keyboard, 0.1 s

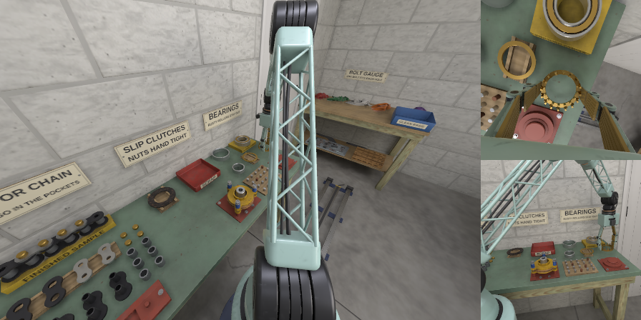R 181 607 970, 0 100 2, 49 -2 87, 103. Base. Camera 670, 0 61 79, 100 0 0

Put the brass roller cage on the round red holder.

> d13 s17 x8
